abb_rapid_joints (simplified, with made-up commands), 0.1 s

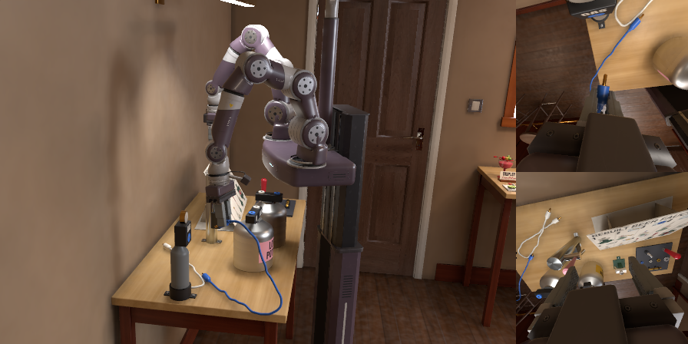R joints 35 4 25 119 0 33 -16, 301 -354 397, 0 0 -100, -32 -95 0, 94. L joints 12 17 42 103 -16 24 -37, 345 273 281, -12 9 -99, -64 -77 1, 19. Torso joints 944. Base. Camera 548 1717 865, -20 -94 -28, -98 20 3
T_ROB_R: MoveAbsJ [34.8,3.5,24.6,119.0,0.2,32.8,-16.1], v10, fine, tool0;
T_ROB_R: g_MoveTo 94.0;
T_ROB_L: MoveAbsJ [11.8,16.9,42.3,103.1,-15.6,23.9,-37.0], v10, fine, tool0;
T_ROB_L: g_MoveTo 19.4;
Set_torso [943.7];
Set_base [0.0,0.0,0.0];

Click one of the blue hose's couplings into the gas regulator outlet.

T_ROB_R: MoveAbsJ [35.0,3.4,23.5,119.6,0.2,33.6,-16.3], v50, fine, tool0;
T_ROB_L: MoveAbsJ [2.2,20.0,48.4,98.5,-44.9,25.6,-4.4], v400, fine, tool0;
T_ROB_L: g_MoveTo 0.0;
Set_torso [939.3];
Set_base [-0.2,0.2,0.0];
